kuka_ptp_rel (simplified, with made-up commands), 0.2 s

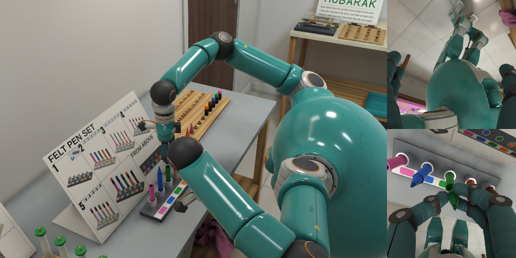R joints 142 32 -96 83 -62 81 -27, 483 61 142, -1 -2 -100, 21 -98 2, 4, tips 0 -11 144, 12 10 146, -12 10 146. L joints 122 120 -73 131 -39 104 -8, 248 320 210, -34 -24 -91, 60 -80 -1, 126, tips 0 75 145, 12 -74 147, -12 -74 147. Torso joints 373. Base. Camera 152 947 888, 22 -80 -56, -96 -27 0

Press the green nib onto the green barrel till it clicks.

R: PTP_REL {A1 -0.27, A2 -0.69, A3 -0.41, A4 0.27, A5 -0.93, A6 -0.75, A7 0.79}
R: GRIP(0.0)
L: PTP_REL {A1 0.02, A2 -0.09, A3 0.05, A4 0.02, A5 0.03, A6 -0.02, A7 0.13}
